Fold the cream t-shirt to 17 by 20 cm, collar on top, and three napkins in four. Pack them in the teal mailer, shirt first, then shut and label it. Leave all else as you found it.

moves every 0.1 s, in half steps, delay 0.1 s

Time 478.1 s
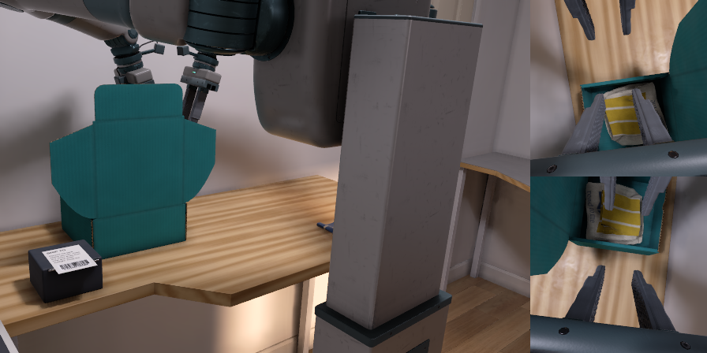C516 R450571602476595481440500580040e545490630 L430571587524595518561500421041e386484493

B500442500
B499449500
B499458500
B500469500
B500481500
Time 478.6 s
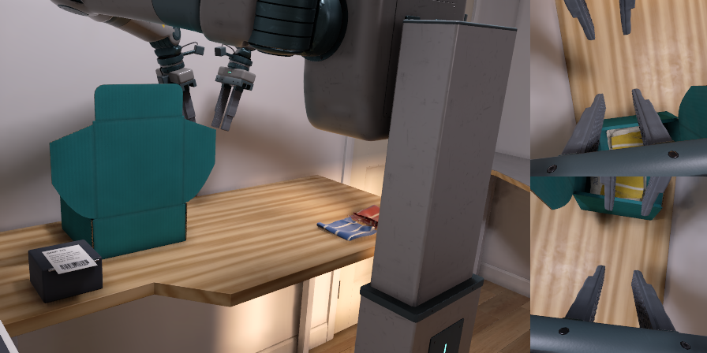C516 R472571620475595481439500580040e567490649 L452571605523596518561500421041e408484512

B499492500
B496493500
B490485500
B484474500
B478464500
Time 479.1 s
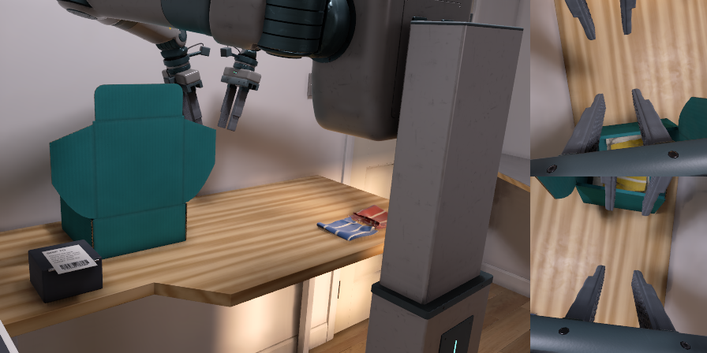C516 R476572621477596482439500579040e575490652 L456572606525595518561500421041e415484515

B473456500
B469451500
B466447500
B465445501
B466446501
